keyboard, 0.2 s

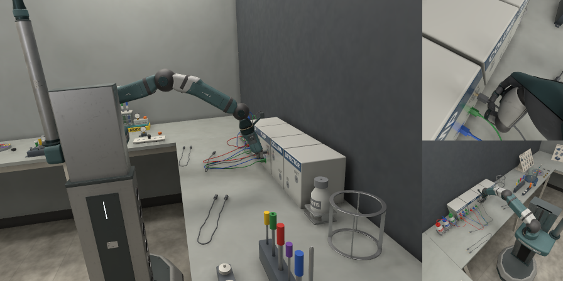R 193 493 1294, 26 77 59, 12 58 -81, 0, tips 17 38 107, 19 51 108, 7 43 65. Base. Camera 588, -2 30 95, 100 8 0

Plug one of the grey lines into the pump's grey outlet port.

> d4 r1
